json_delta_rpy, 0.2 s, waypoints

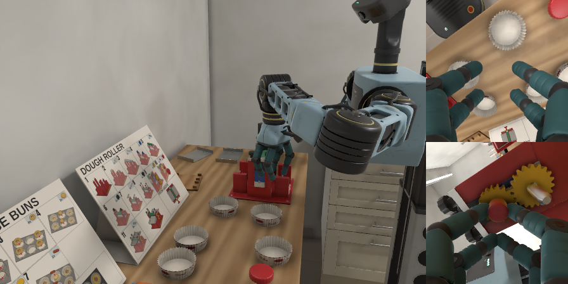R 383 -274 124, 2 100 0, -50 1 -87, 13, tips 19 -13 130, 19 16 130, -19 5 127, -19 -4 127. L 333 218 235, 0 0 -100, 55 84 0, 31, tips 19 24 131, 19 -23 131, -19 -23 131, -19 24 131. Base. Camera 256 1103 612, 25 -92 -32, -97 -25 -2

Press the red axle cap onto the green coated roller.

{"right": {"position": {"x": 0.4, "y": -8.8, "z": 0.3}, "rotation": {"roll": 0.2, "pitch": 0.1, "yaw": 0.3}, "grip": 0.00, "thumb": {"thumb_x": -0.2, "thumb_y": 28.6, "thumb_z": -16.9}, "index": {"index_x": 0.0, "index_y": -42.7, "index_z": -31.4}, "middle": {"middle_x": 0.0, "middle_y": -30.4, "middle_z": -24.2}, "ring": {"ring_x": 0.0, "ring_y": 30.0, "ring_z": -24.7}}, "left": {"position": {"x": 0.5, "y": 1.8, "z": -0.5}, "thumb": {"thumb_x": 0.0, "thumb_y": -0.1, "thumb_z": 0.0}, "index": {"index_x": 0.0, "index_y": -0.6, "index_z": 0.2}, "middle": {"middle_x": 0.0, "middle_y": -0.1, "middle_z": 0.0}, "ring": {"ring_x": 0.0, "ring_y": -0.1, "ring_z": 0.1}}, "base": {"forward": 0.0, "left": 0.1, "turn_left": 0.0}}
